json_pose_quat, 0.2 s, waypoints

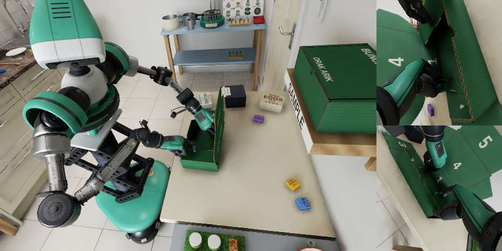R 456 -100 76, 20 -1 -98, 85 50 17, 53, tips 20 38 125, 24 107 124, 7 106 125, -10 40 66, -21 39 59. L 569 78 47, 44 33 -83, -47 88 10, 0, tips 14 -38 123, 23 -52 124, 6 -49 125, -10 -43 56, -22 -42 51. Base. Camera 681 -636 784, -23 69 -69, 97 20 -11
{"right": {"position": [0.456, -0.100, 0.076], "rotation": [0.089, 0.501, 0.860, 0.045], "gripper": 0.053, "thumb": [0.020, 0.038, 0.125], "index": [0.024, 0.107, 0.124], "middle": [0.007, 0.106, 0.125], "ring": [-0.010, 0.040, 0.066], "little": [-0.021, 0.039, 0.059]}, "left": {"position": [0.569, 0.078, 0.047], "rotation": [0.262, -0.220, 0.932, 0.117], "gripper": 0.000, "thumb": [0.014, -0.038, 0.123], "index": [0.023, -0.052, 0.124], "middle": [0.006, -0.049, 0.125], "ring": [-0.010, -0.043, 0.056], "little": [-0.022, -0.042, 0.051]}, "base": [0.000, 0.000, 0.000]}

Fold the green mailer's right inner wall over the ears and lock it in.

{"right": {"position": [0.457, -0.105, 0.073], "rotation": [0.093, 0.551, 0.823, 0.104], "gripper": 0.052, "thumb": [0.019, 0.040, 0.124], "middle": [0.006, 0.106, 0.125], "little": [-0.021, 0.040, 0.059]}, "left": {"position": [0.569, 0.079, 0.038], "rotation": [0.257, -0.219, 0.933, 0.120], "thumb": [0.020, -0.069, 0.108], "index": [0.020, -0.039, 0.118], "middle": [0.005, -0.036, 0.117], "ring": [-0.010, -0.043, 0.055], "little": [-0.021, -0.041, 0.051]}}
